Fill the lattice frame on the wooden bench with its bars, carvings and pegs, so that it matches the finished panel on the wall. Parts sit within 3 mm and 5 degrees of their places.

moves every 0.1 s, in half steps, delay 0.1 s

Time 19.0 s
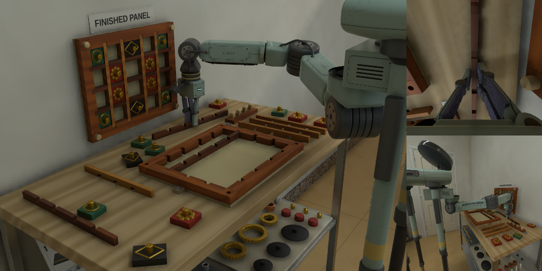C522 R487629609499600501433499574012e574573586

hold
hold
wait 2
R500488500
R500474500
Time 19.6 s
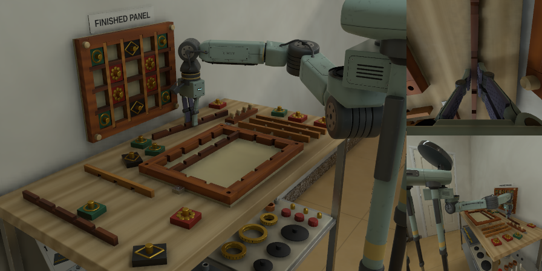C522 R487629609499600501433499574011e574573586

R500454498
R502442492
R508446475
R515464458500498500500
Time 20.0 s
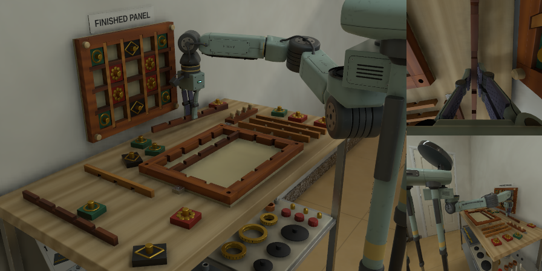C522 R487621608499600501433499574011e574568585

R520482435500496500500
R526492418498494500500
R531498404498492500500
R532500401498492500500
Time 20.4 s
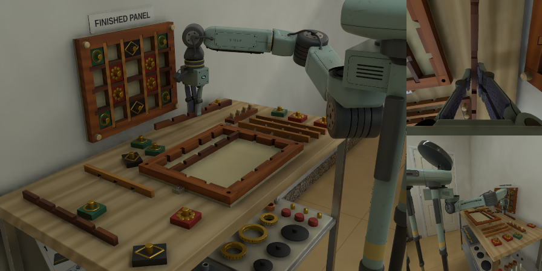C522 R491616596499600501431498573011e581565585

R533500395498494500500
R533500397498494498500
R533500397498492498500
R533500397498492500500
